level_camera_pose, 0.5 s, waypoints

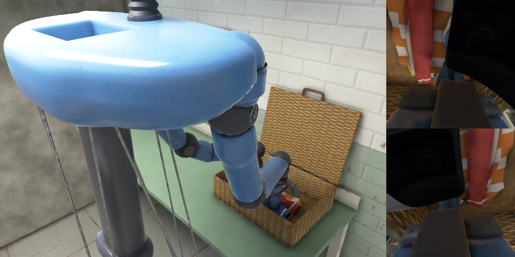R 324 890 976, 1 100 0, 75 -1 67, 7. L 245 896 1066, 0 100 1, -74 1 -67, 15. Base. Camera 1772, -1 47 88, 100 3 0
R581722494501600500575499567007 L561724517500600501426501433015 B500500500

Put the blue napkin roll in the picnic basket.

R581724494500600500574500567007 L561725516500600500426500433014
